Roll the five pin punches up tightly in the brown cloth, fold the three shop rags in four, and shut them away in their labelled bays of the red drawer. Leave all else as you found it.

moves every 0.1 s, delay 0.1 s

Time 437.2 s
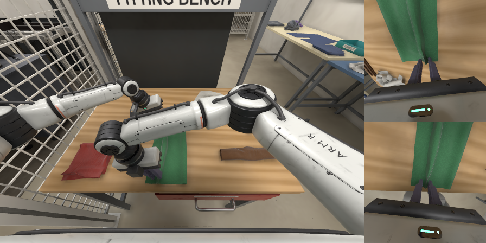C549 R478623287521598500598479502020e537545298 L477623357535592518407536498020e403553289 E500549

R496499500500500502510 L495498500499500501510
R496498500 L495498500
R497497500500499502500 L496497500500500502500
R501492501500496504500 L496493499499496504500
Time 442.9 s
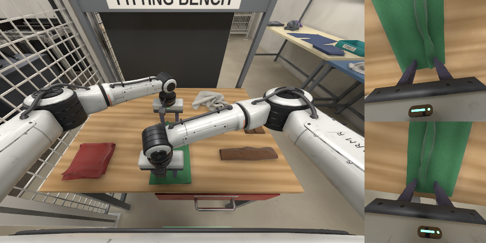C549 R486628290498600505600502501058e560549302 L485628353498600506400499499058e431549300 E500549

R494501500 L493501500
R494501500500500500507 L493501500500500500507
R494501500 L493501500
R495501500500500500508 L495502501500500500508e497496500
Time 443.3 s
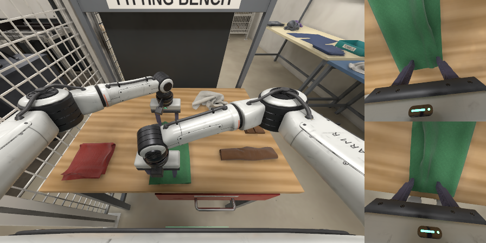C549 R483628290499600505600501501075e557549302 L483628353499600505400499499075e428549299 E500549

R496501501 L495501501e497496500
R496501501500500500497 L495501500
L497501500
hold
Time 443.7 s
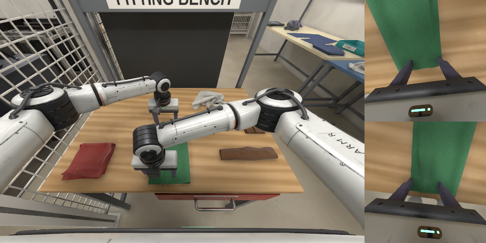C549 R482628290500600505600500501083e554549302 L481628353499600505400500499083e427548299 E500549

R500500500500500501509
hold
hold
hold
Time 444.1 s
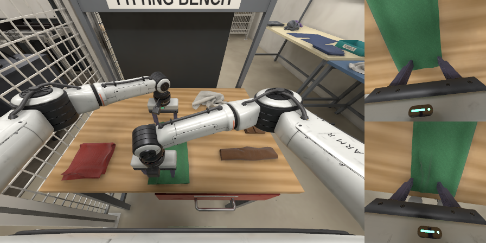C549 R481628290499600505600501501080e555549302 L481628353499600505400499499083e427548299 E500549

hold
hold
hold
R500490500e499492501 L499491500
R501481501500498500496e501487502 L499482500500499500495
